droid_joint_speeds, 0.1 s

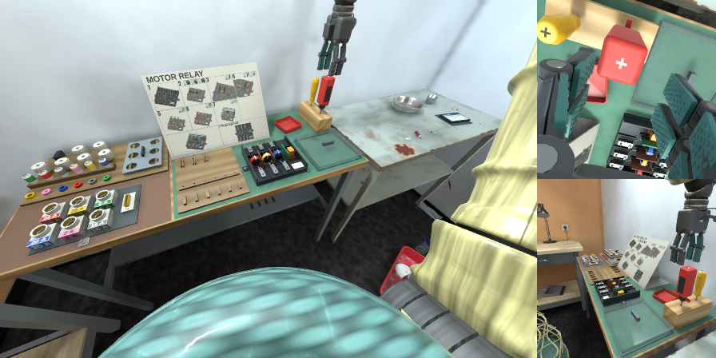R joints 146 30 21 74 -36 -81 90, 831 -415 261, 0 1 -100, -99 -16 0, 62. Torso joints 435. Camera 128 -18 482, 66 -15 -74, -22 -98 0

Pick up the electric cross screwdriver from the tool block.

[-0.08, 0.00, -0.01, -0.08, 0.00, 0.03, -0.05, 0.45, 0.000]
